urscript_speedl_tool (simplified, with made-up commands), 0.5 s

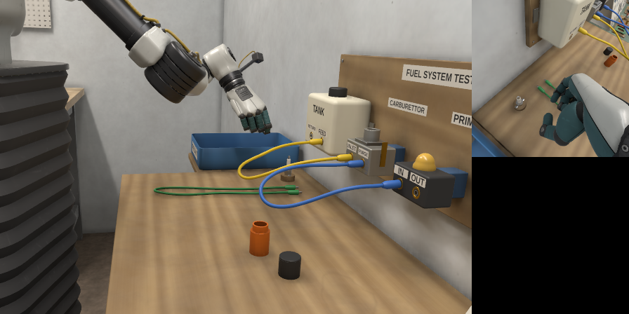R 77 229 1161, 28 92 27, 46 12 -88, 11, tips 17 28 107, 17 66 108, 6 43 74, -10 40 66, -22 39 59. Base. Camera 368, 1 25 97, 100 -3 0

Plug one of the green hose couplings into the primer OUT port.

speedl(in_tool([-0.022, 0.222, 0.103, -0.31, -0.12, 0.44]), a=5)
rq_move(224)
set_thumb([0.000, 0.000, 0.000])
set_index([0.000, 0.000, 0.000])
set_middle([0.000, 0.000, 0.000])
set_ring([0.000, 0.000, 0.000])
set_little([0.000, 0.000, 0.000])
set_base([0.000, 0.000, 0.000])
